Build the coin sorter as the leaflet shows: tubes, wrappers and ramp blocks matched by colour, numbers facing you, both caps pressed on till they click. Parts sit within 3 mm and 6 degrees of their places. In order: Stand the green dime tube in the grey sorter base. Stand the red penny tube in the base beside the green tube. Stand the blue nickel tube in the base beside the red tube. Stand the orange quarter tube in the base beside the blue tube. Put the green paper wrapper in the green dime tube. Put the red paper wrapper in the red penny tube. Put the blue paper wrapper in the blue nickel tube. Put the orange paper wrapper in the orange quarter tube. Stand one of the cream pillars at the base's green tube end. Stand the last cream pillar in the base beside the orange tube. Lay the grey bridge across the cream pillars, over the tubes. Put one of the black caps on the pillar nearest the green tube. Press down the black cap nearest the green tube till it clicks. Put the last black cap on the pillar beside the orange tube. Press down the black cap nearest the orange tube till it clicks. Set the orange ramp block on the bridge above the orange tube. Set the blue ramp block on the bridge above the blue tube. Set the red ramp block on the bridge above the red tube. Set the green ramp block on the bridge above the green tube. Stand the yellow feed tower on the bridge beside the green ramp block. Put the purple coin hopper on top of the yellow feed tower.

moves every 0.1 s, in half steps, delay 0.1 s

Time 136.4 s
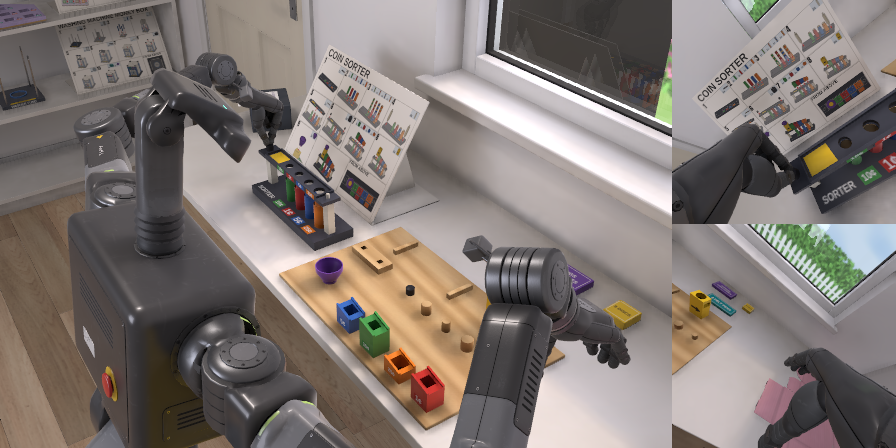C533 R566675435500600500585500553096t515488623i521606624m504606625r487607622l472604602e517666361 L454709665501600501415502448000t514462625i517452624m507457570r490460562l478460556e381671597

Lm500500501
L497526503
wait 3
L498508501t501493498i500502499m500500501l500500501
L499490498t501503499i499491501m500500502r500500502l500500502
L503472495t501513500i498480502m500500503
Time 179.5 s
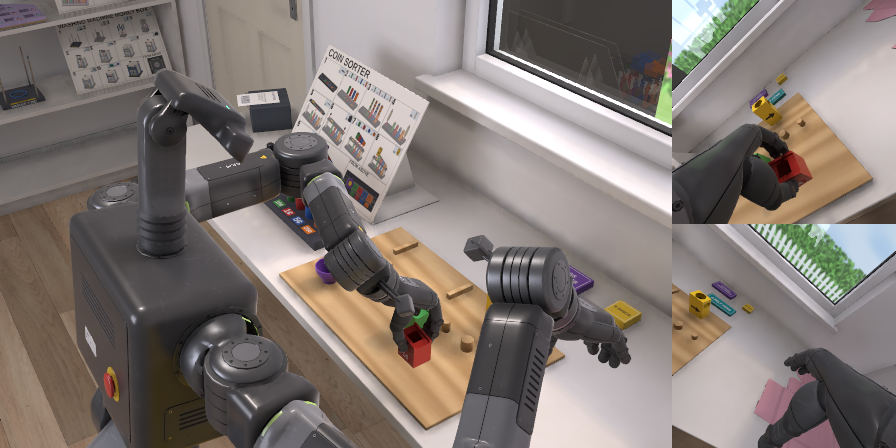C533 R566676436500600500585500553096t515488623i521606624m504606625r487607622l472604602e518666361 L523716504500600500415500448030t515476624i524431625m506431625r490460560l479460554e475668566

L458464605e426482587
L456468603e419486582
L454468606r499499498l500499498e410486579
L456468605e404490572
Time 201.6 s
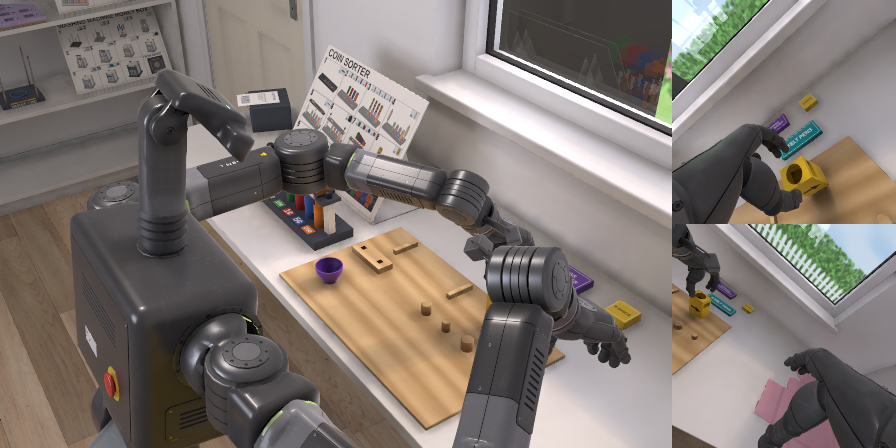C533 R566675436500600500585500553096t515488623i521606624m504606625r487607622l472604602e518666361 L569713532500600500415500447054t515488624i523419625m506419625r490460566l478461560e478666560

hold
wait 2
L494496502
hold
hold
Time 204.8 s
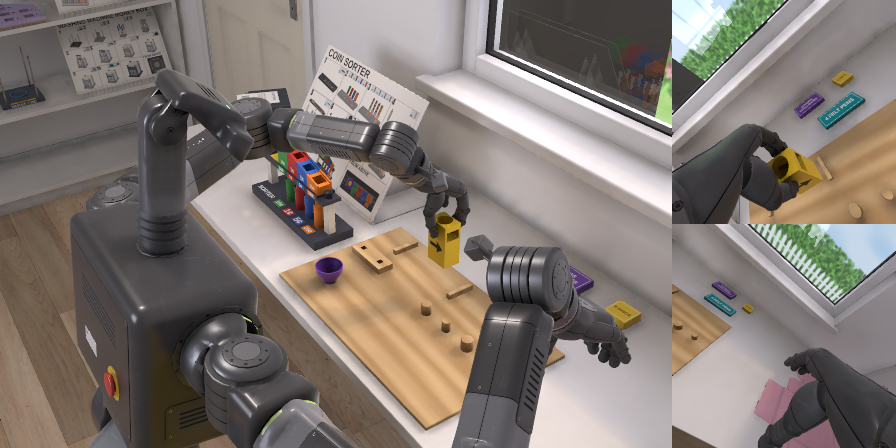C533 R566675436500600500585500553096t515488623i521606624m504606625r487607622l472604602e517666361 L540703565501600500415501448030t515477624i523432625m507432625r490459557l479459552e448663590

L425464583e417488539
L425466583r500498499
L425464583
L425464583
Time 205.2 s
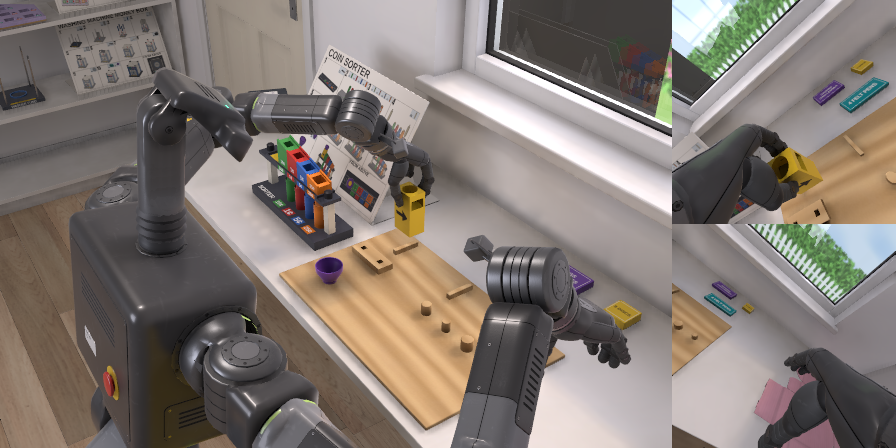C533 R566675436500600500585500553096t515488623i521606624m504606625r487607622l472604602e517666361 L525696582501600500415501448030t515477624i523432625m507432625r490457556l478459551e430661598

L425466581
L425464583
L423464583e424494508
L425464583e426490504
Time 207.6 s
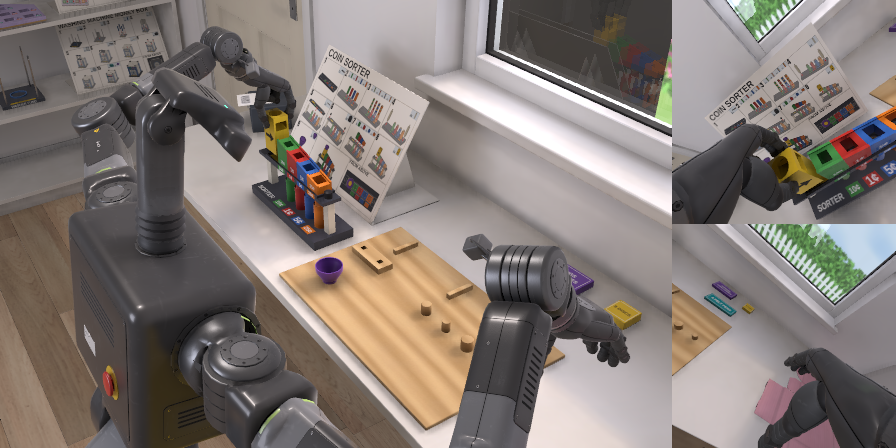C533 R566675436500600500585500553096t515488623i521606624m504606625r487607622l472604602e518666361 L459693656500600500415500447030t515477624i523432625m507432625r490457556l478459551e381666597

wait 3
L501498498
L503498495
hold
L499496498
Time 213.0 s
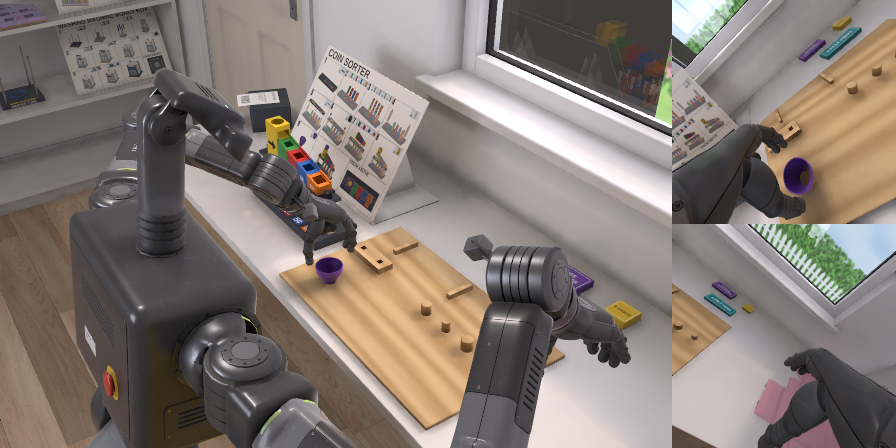C533 R566675436500600500585500553096t515488623i521606624m504606625r487607622l472604602e518666361 L489725571500600501415500448074t515498624i524409625m506409625r490460566l478460559e401673601

hold
hold
L498498501
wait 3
L499500502
hold
hold
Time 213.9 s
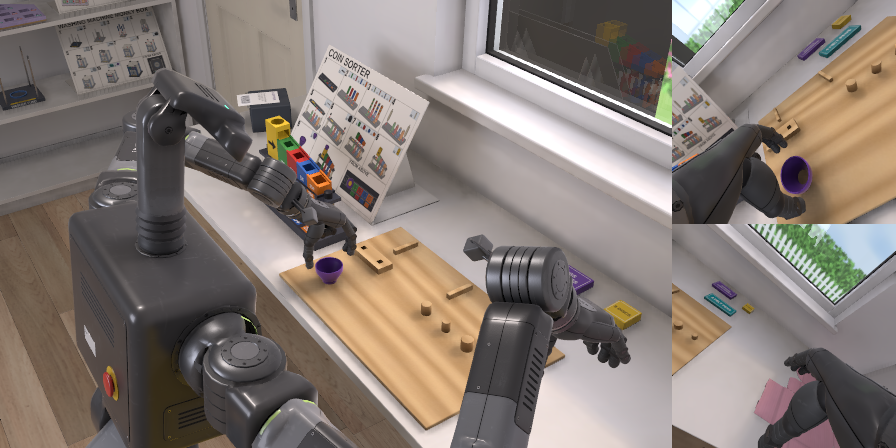C533 R566675436500600500585500553096t515488623i521606624m504606625r487607622l472604602e518666361 L489726571500600500415500448074t515498624i524409625m506409625r490460566l478460559e401673601

L498498501
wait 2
L498504499t500495500i500505500m500505500
L498512499
L498520499t500495500i500505500m500505500
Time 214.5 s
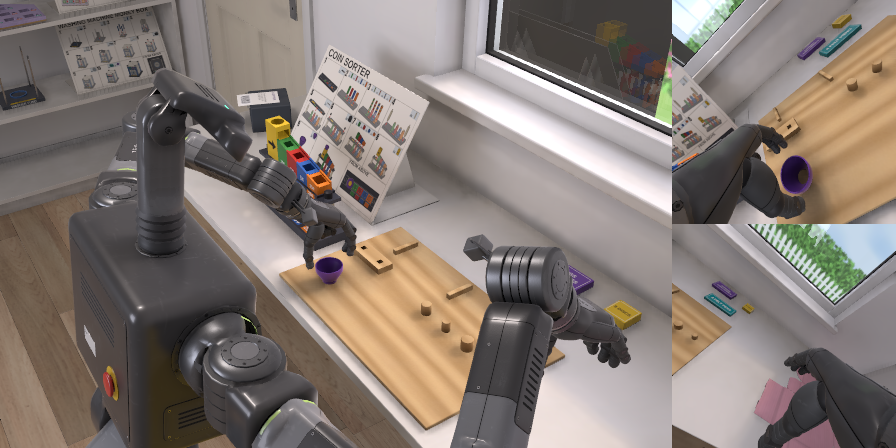C533 R566675436500600500585500553096t515488623i521606624m504606625r487607622l472604602e518666361 L489727571500600501415500448067t515495624i524412625m506413625r490460566l478460559e400674601

L498524501t500495500i500505500m500505500
L498522501i500505500m500505500
L498514501t499496500i500505500m500505500
L498508501t499496500i500505500m500505500
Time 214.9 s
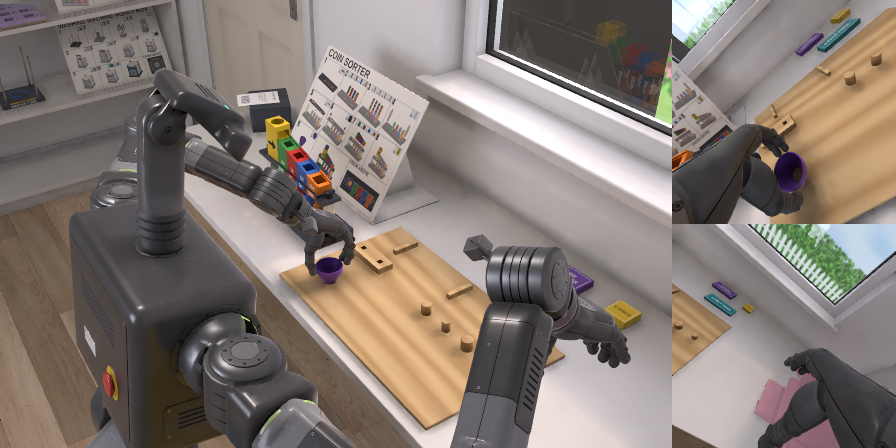C533 R566675436500600500585500553096t515488623i521606624m504606625r487607622l472604602e518666361 L489732571500600500415500448056t515490624i524418625m506418626r490460566l478460559e400676601

Lt500496500i500505500m500505500
Lt500496500i500505500m500505500
Lt501500500i500501500m500501500
Lt501488499i500505500m500505499r500500499l501500499
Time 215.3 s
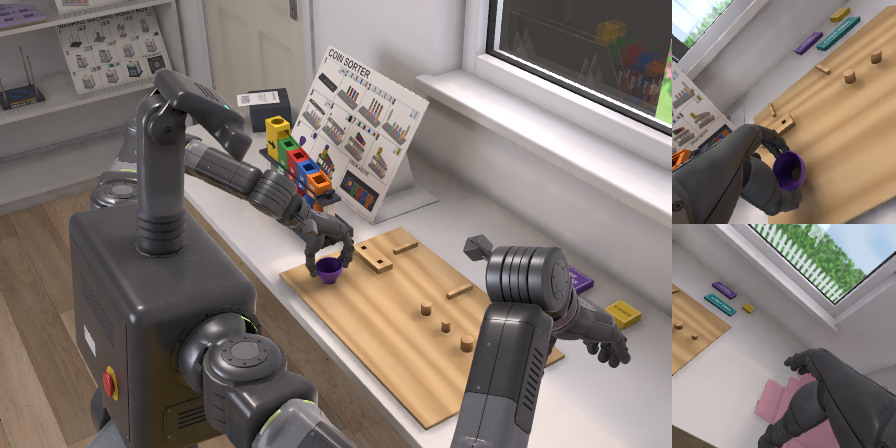C533 R566675436500600500585500553096t515488623i521606624m504606625r487607622l472604602e518666361 L488732571500600500415500448051t515488625i524422625m506422626r490460566l478460559e400676601

Lt502475496i499510499m500510497r500500497l501500497
Lt502467492i499515497m500515495
L500494500t502469493i498516497r500500497
L498478501t502468492i498518496m500517495r500500497l500500498
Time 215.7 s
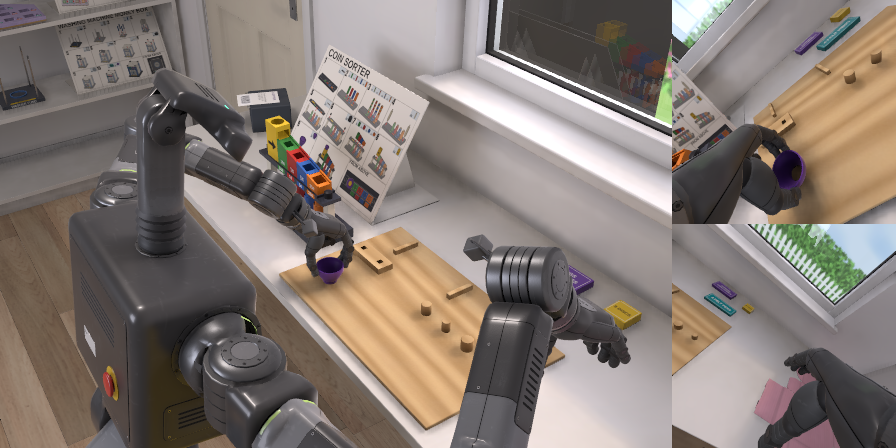C533 R566675436500600500585500553096t515488623i521606624m504606625r487607622l472604602e518666361 L489732571500600500415500448047t515485624i524422625m506423625r490460563l479460557e401676601

L498458501l500500498
L497430503498498499500r500500497l501499498
L496408509r500500497l501499498e488460501
L490398525496500501500
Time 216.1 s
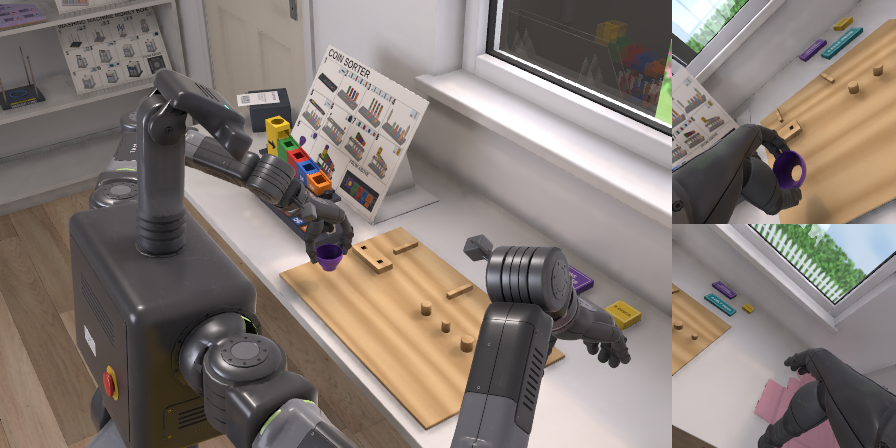C533 R566675436500600500585500553096t515488623i521606624m504606625r487607622l472604602e518666361 L488719572501600499415500447047t515485624i524423625m506424625r490460560l479460554e399671601

L484404546r500499497l500500498
L477416566494500502500
L471426583492500502500
L467440590492500502500r499499499l500499499
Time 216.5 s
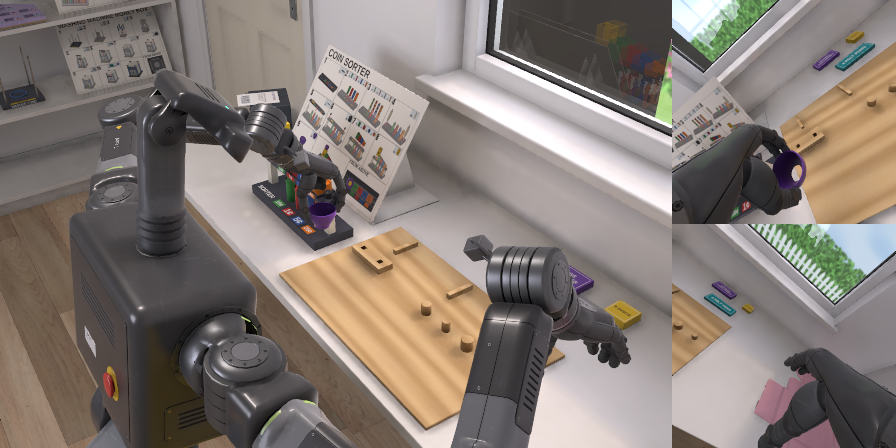C533 R566675436500600500585500553096t515488623i521606624m504606625r487607622l472604602e518666361 L484701584499600496415497447047t515485624i524423625m506424625r491459557l479460552e389666599

L466450594494500502500
L467454598494500502500
L465458601494500502500t501467492r500499499
L465460601494500502500
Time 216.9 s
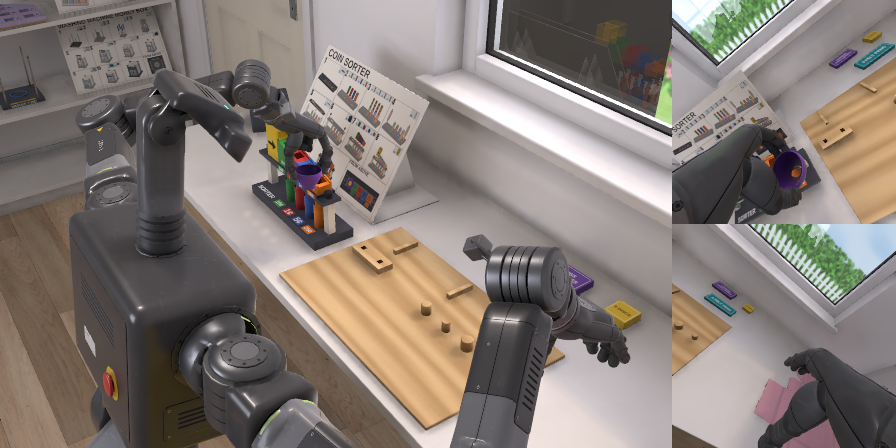C533 R566675436500600500585500553096t515488623i521606624m504606625r487607622l472604602e518666361 L477692604498600491415493448047t515485624i524423625m506424625r490458556l479459551e382665597

L463460601494500502500
L465460599496500501500e502490501
L465460601496500501500e514484505
L467458600494500502500
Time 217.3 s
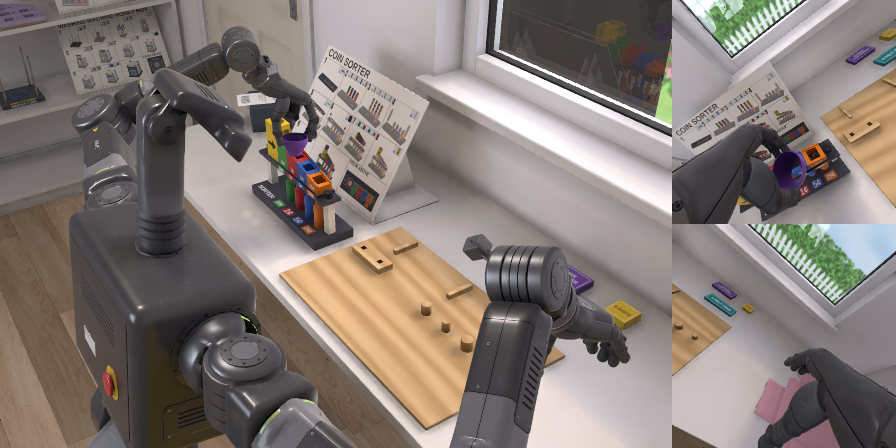C533 R566675436500600500585500553096t515488623i521606624m504606625r487607622l472604602e517666361 L470683626497599487415491448047t514485624i524423625m506424625r490458556l479458551e382664597

L465462601
L467468598499500502500
L466476594499500502500
L472492580
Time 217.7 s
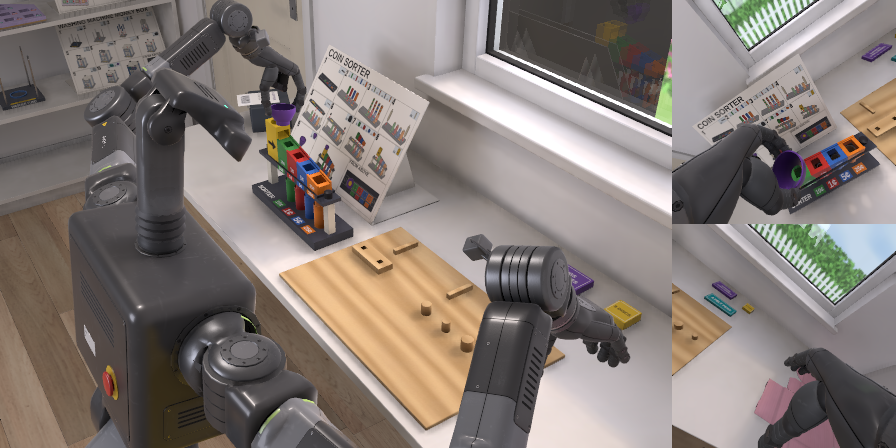C533 R566675436500600500585500553096t515488623i521606624m504606625r487607622l472604602e517666361 L463677646496598483415488449047t514485624i524423625m506424625r490458556l479458551e391661599

R499498498 L477508560
L486520533t503467492i498517497r500499500
L495520512
L498512501
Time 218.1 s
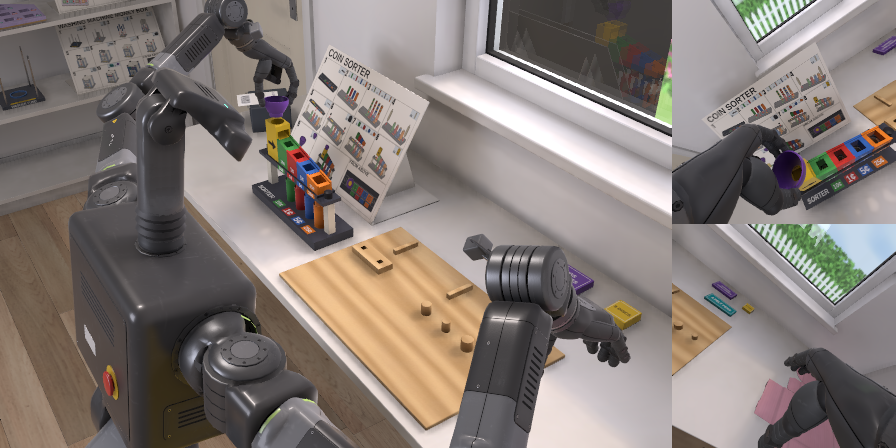C533 R566675436500600500585500553096t515488623i521606624m504606625r487607622l472604602e517666361 L460680655496598483415487449047t514485624i524423625m506424625r490457556l479458551e394661600

hold
hold
hold
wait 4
L499502502497500497500
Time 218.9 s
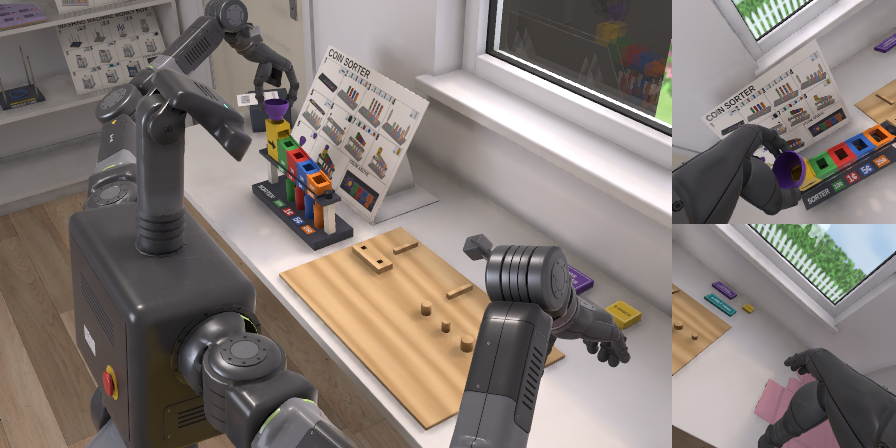C533 R566675436500600500585500553096t515488623i521606624m504606625r487607622l472604602e517666361 L460681655495599483415487449047t514485624i524423625m506424625r490457556l479458551e393661600

L498506507492498494500t504467492
L500510508
L502508506
L502508506
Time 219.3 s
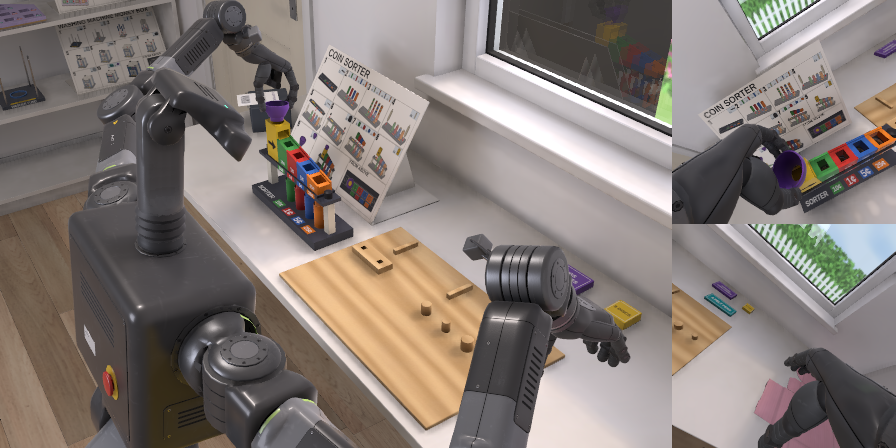C533 R566675436500600500585500553096t515488623i521606624m504606625r487607622l472604602e517666361 L461683656498598480415488448047t516486625i524423625m506424625r490457556l479458551e394662600

L500508506
L501506502502500499500
L499504496506500498500
L495502491512500497500
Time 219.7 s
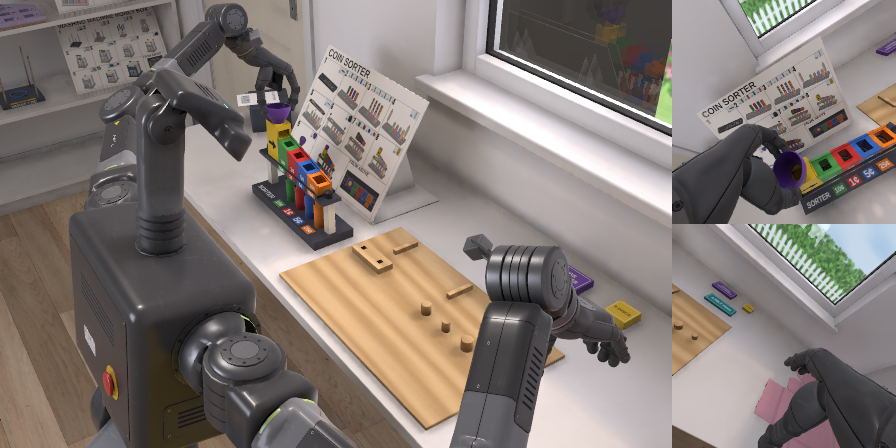C533 R566675436500600500585500553096t515488623i521606624m504606625r487607622l472604602e517666361 L461685657499598481415489448047t516486625i524423625m506424625r490457556l479458551e394662600

L495500489518500497500
L497500488520500497500
L497500488517500495500
L498500492512500497500
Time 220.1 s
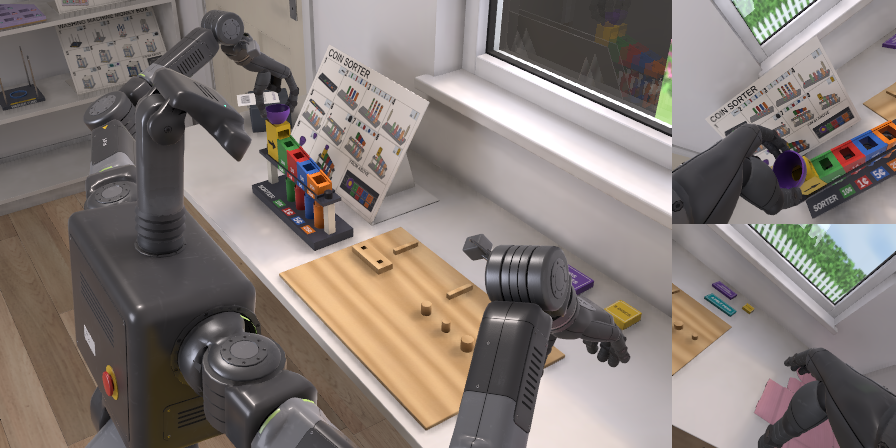C533 R566675436500600500585500553096t515488623i521606624m504606625r487607622l472604602e517666361 L460685655501600494415498447047t516486625i524423625m506424625r490457556l479458551e385665598

L498498494506502498500t502467491m500515496
hold
hold
hold
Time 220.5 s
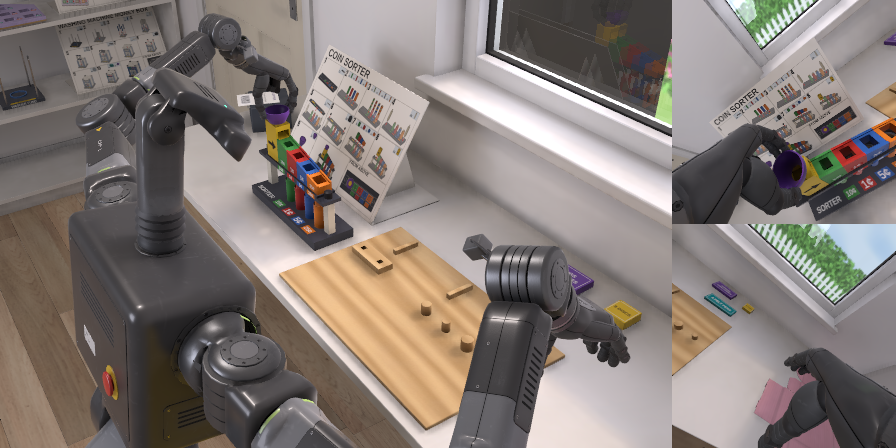C533 R566675436500600500585500553096t515488623i521606624m504606625r487607622l472604602e517666361 L460686655502600497415500448047t516485624i524423625m506424625r490457556l479458551e384665598

hold
L500500500t500483498i499509499m500508499
L500502500t500500501i500501500m500501500
Lt500501500i500499500m500499500
Lt500501500i500498500m500498500
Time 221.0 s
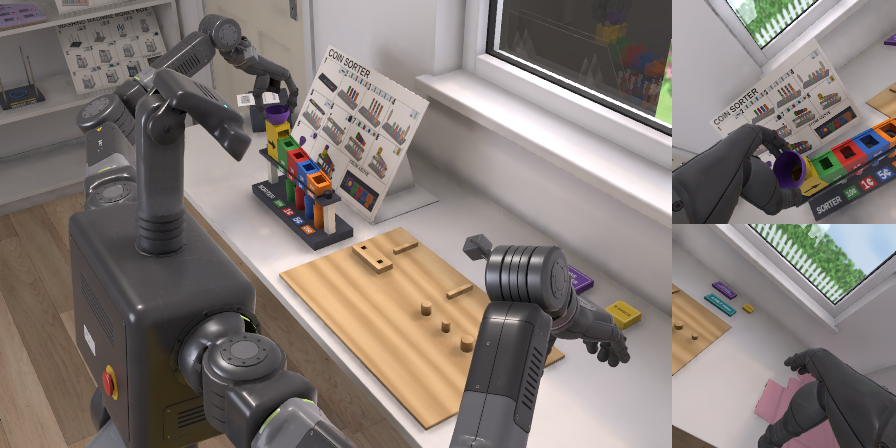C533 R566675436500600500585500553096t515488623i521606624m504606625r487607622l472604602e517666361 L460686655502600497414500448051t516488625i524422626m506423626r490457556l479458551e384665598

L499498498t500500499i500497500m500497500
L499494498t500502500i500497500m500497500
L498478499t500507500i500492500m500493500r500502503l500501501
L497458497t500511500i500488500m500488500r500503504l500502505
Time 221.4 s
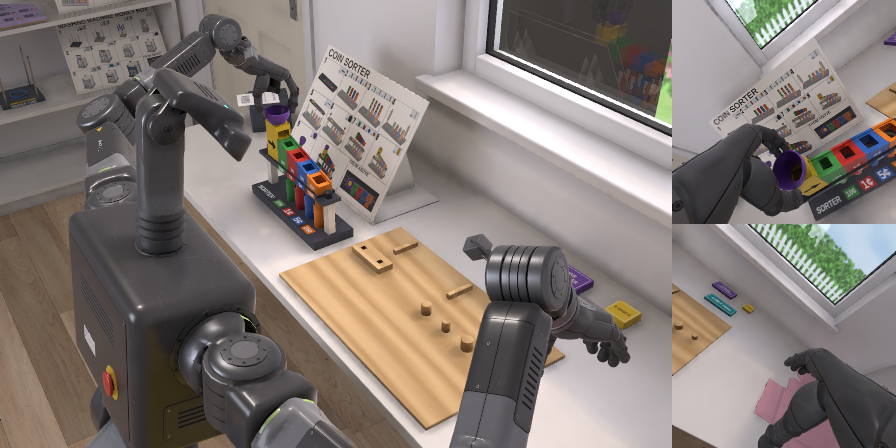C533 R566675436500600500585500553096t515488623i521606624m504606625r487607622l472604602e517666361 L460685655502600497415500448058t516490625i524417626m506418626r490458557l478459551e384665598

L494440485t500514500i500485500m500484500r500502506
L486432471i499490500r500500504e491482498
L470448444r500500503l500500502
L455472419r500500502
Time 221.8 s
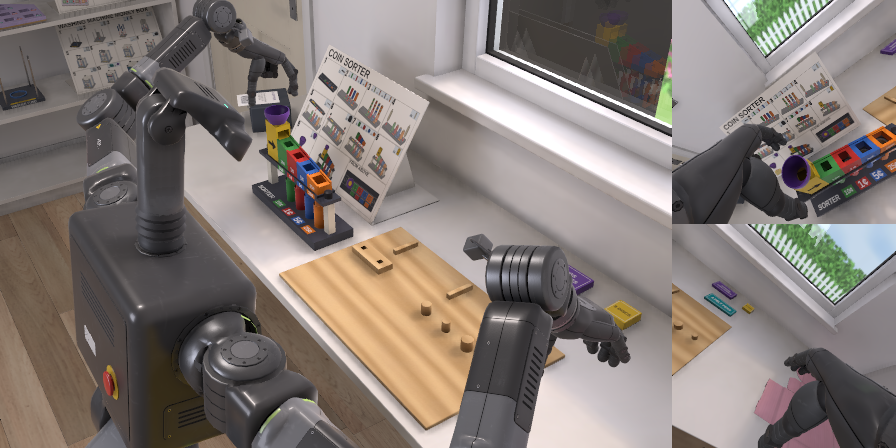C533 R566675436500600500585500553096t515488623i521606624m504606625r487607622l472604602e517666361 L457673649502600497415500448086t516504625i524402626m507403626r490459563l478461556e382662597

L448490407t499500500r500500502l500500502
L445496405r500500502
L455498417r500500502l501500502
L465500433
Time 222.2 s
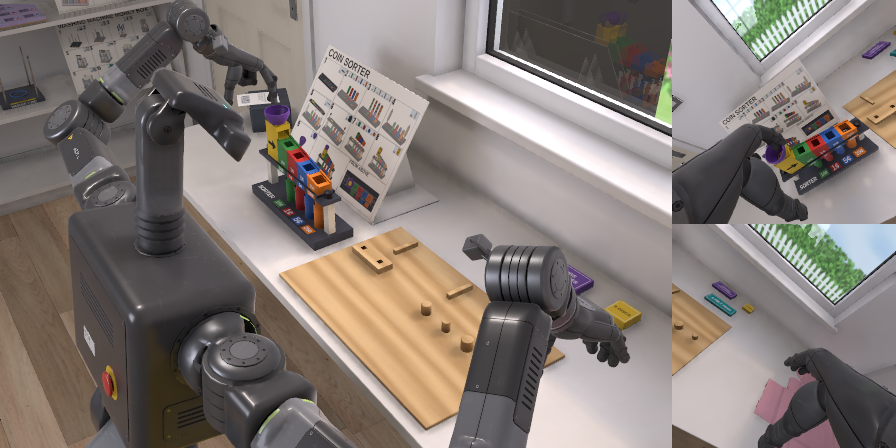C533 R566675436500600500585500553096t515488623i521606624m504606625r487607622l472604602e517666361 L446672631502600498415500448087t515504625i523402626m507402626r490460565l478461558e367666591

L477500452
L483500469
L492498486
hold
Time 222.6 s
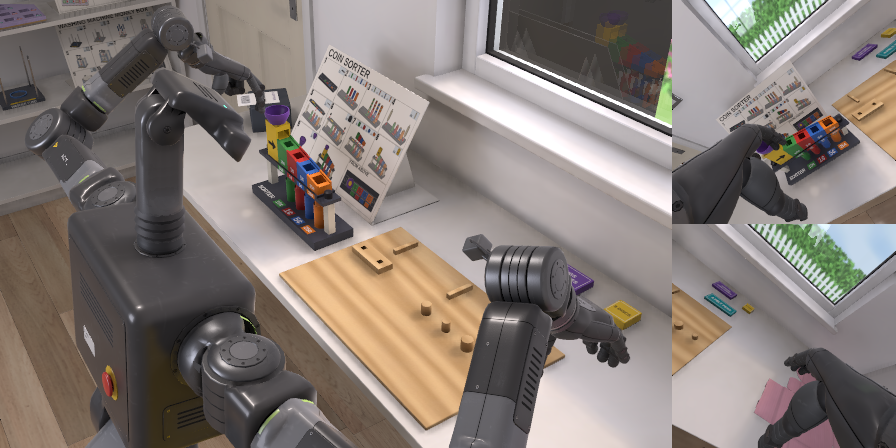C533 R566675436500600500585500553096t515488623i521606624m504606625r487607622l472604602e517666361 L443672624502600497415500448087t515504625i523402626m507402626r490460566l479461559e362667588

hold
hold
hold
hold
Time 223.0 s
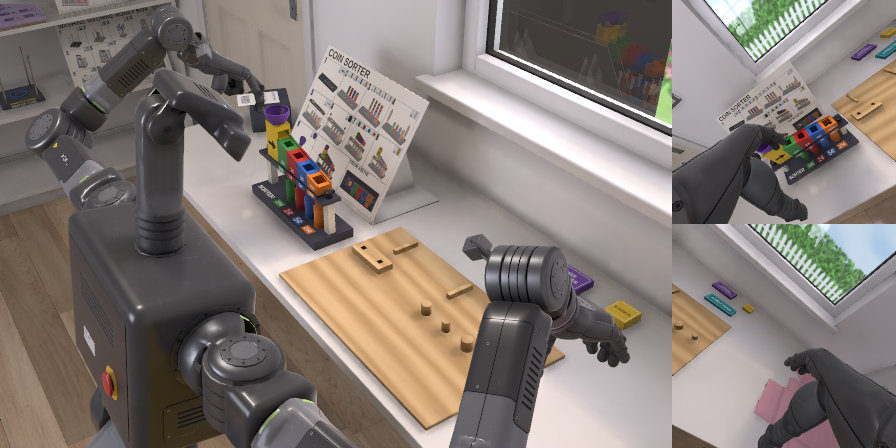C533 R566675436500600500585500553096t515488623i521606624m504606625r487607622l472604602e517666361 L443672624502600497415500448087t515504625i523402626m506402626r490460566l479461559e362667588

L502500499
hold
hold
hold
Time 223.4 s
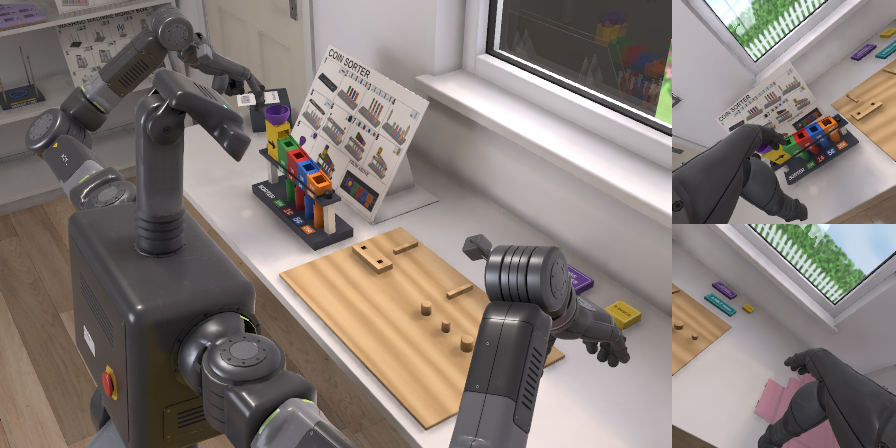C533 R566675436500600500585500553096t515488623i521606624m504606625r487607622l472604602e517666361 L443672624502600497415500448087t515504625i523402626m507402626r490460566l479461559e362667588

hold
hold
hold
hold
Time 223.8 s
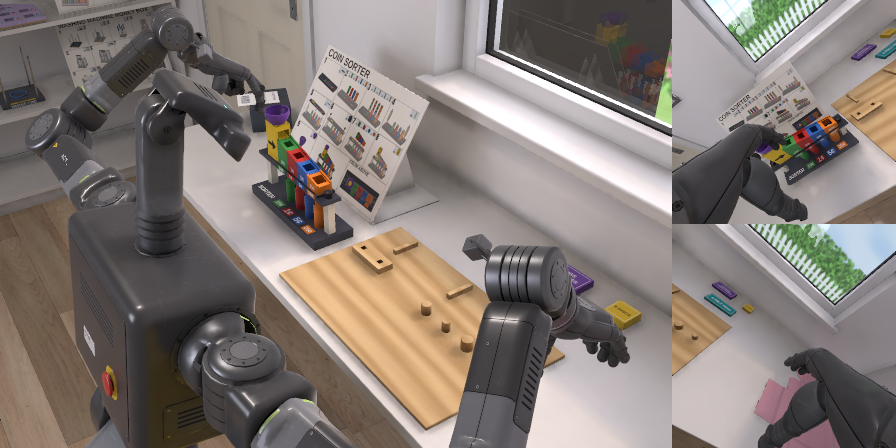C533 R566675436500600500585500553096t515488623i521606624m504606625r487607622l472604602e517666361 L443672624502600497415500448087t515504625i523402626m506402626r490460566l479461559e362667588

done
